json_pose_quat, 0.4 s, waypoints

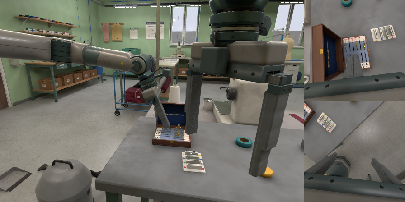R 666 -282 206, 0 0 -100, 0 -100 0, 128. L 808 88 63, 32 -25 -92, -61 -79 0, 0. Camera 431 -465 364, 47 84 -29, 87 -48 1
{"right": {"position": [0.666, -0.282, 0.206], "rotation": [0.000, -1.000, 0.001, 0.001], "gripper": 0.128}, "left": {"position": [0.808, 0.088, 0.063], "rotation": [0.067, 0.926, -0.317, 0.195], "gripper": 0.000}}

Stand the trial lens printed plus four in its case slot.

{"right": {"rotation": [0.000, -1.000, 0.001, 0.000]}, "left": {"position": [0.808, 0.088, 0.057]}}
